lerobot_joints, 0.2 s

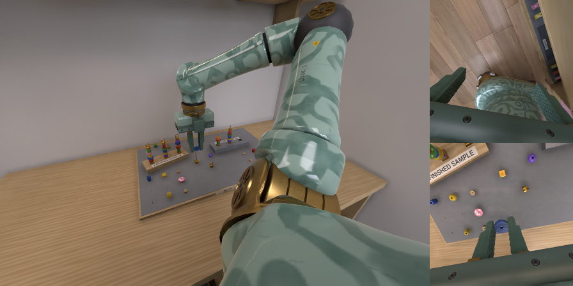R joints 34 131 -35 118 144 -79 73, 328 -507 988, 0 0 -100, -75 -66 0, 21. L joints 9 -1 -16 98 37 -117 55, 384 147 582, 0 0 -100, 0 -100 0, 110. Torso joints 230. Base. Head -74 32. Camera 139 -86 1286, 24 -82 -53, -96 -28 0
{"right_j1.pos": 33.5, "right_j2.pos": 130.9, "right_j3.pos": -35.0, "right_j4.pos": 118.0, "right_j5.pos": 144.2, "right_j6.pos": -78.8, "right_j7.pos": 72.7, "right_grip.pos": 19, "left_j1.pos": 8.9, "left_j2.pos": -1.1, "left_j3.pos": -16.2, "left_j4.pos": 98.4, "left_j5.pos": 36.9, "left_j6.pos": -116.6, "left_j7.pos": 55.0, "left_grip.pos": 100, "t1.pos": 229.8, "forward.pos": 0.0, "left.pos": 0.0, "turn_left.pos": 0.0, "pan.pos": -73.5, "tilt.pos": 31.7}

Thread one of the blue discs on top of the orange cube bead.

{"right_j1.pos": 35.2, "right_j2.pos": 128.9, "right_j3.pos": -39.7, "right_j4.pos": 109.8, "right_j5.pos": 144.6, "right_j6.pos": -81.9, "right_j7.pos": 65.6, "right_grip.pos": 0, "left_j1.pos": 9.0, "left_j2.pos": -1.1, "left_j3.pos": -16.3, "left_j4.pos": 98.4, "left_j5.pos": 36.9, "left_j6.pos": -116.6, "left_j7.pos": 55.0, "left_grip.pos": 100, "t1.pos": 229.8, "forward.pos": 0.0, "left.pos": 0.0, "turn_left.pos": 0.0, "pan.pos": -73.4, "tilt.pos": 31.7}
